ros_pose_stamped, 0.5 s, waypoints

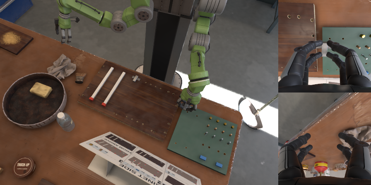R 216 -595 94, 24 -24 -94, 68 73 -1, 72, tips 18 -44 146, 18 44 146, -18 44 146, -18 -44 146. L 445 229 96, -2 1 -100, 14 99 1, 9, tips 19 13 146, 18 -13 146, -18 -13 145, -18 12 146. Base. Camera 983 112 1064, -48 -12 -87, -30 95 3
right_pose: {position: {x: 0.2157, y: -0.5950, z: 0.0943}, orientation: {x: 0.360, y: 0.917, z: -0.067, w: 0.159}}
right_gripper: {position: 0.0719}
right_thumb: {thumb_x: 0.0181, thumb_y: -0.0439, thumb_z: 0.1464}
right_index: {index_x: 0.0184, index_y: 0.0440, index_z: 0.1461}
right_middle: {middle_x: -0.0184, middle_y: 0.0436, middle_z: 0.1461}
right_ring: {ring_x: -0.0184, ring_y: -0.0440, ring_z: 0.1460}
left_pose: {position: {x: 0.4447, y: 0.2294, z: 0.0956}, orientation: {x: -0.069, y: -0.998, z: -0.006, w: 0.008}}
left_gripper: {position: 0.0094}
left_thumb: {thumb_x: 0.0186, thumb_y: 0.0128, thumb_z: 0.1458}
left_index: {index_x: 0.0184, index_y: -0.0127, index_z: 0.1461}
left_middle: {middle_x: -0.0184, middle_y: -0.0134, middle_z: 0.1452}
left_ring: {ring_x: -0.0184, ring_y: 0.0122, ring_z: 0.1458}
base: {forward: 0.0000, left: 0.0000, turn_left: 0.000}

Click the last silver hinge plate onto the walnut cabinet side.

right_pose: {position: {x: 0.2158, y: -0.5949, z: 0.0950}, orientation: {x: 0.360, y: 0.917, z: -0.067, w: 0.159}}
right_gripper: {position: 0.0727}
right_thumb: {thumb_x: 0.0182, thumb_y: -0.0444, thumb_z: 0.1464}
right_index: {index_x: 0.0184, index_y: 0.0443, index_z: 0.1461}
right_middle: {middle_x: -0.0184, middle_y: 0.0440, middle_z: 0.1461}
right_ring: {ring_x: -0.0184, ring_y: -0.0444, ring_z: 0.1460}
left_pose: {position: {x: 0.3638, y: 0.1437, z: 0.0832}, orientation: {x: -0.069, y: -0.998, z: -0.001, w: 0.014}}
left_gripper: {position: 0.0000}
left_thumb: {thumb_x: 0.0186, thumb_y: -0.0106, thumb_z: 0.1328}
left_index: {index_x: 0.0184, index_y: 0.0213, index_z: 0.1262}
left_middle: {middle_x: -0.0184, middle_y: 0.0175, middle_z: 0.1274}
left_ring: {ring_x: -0.0184, ring_y: -0.0205, ring_z: 0.1259}
